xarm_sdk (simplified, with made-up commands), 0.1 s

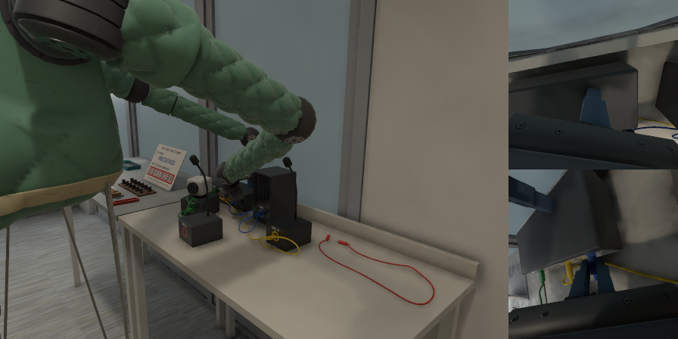R 795 366 47, 50 45 -74, -1 -85 -52, 12. L 905 402 87, 0 0 -100, -40 -92 0, 0. Base. Camera -88 -784 539, 63 74 -24, 76 -65 0
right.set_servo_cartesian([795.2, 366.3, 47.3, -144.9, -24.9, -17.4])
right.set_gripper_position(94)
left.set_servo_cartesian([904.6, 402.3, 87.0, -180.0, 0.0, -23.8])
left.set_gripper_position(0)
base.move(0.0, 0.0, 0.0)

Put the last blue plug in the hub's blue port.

right.set_servo_cartesian([794.6, 365.8, 46.1, -145.0, -24.8, -17.6])
right.set_gripper_position(0)
left.set_servo_cartesian([903.0, 402.4, 70.6, -180.0, -0.2, -23.9])
base.move(0.0, -0.1, 0.0)
